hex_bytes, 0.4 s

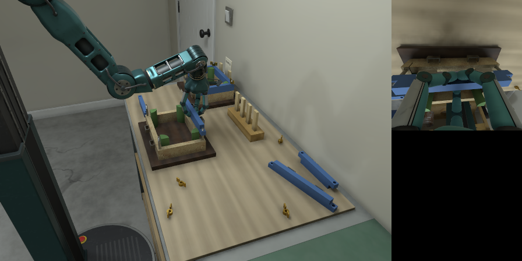R -11 585 985, -8 99 -14, -17 -15 -97, 11, tips 0 -8 145, 8 5 146, -21 12 152. Base. Camera 709, -1 56 83, 100 2 0

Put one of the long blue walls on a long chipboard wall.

80E7D58A7808835809FFF800800800800800800800800800800800800
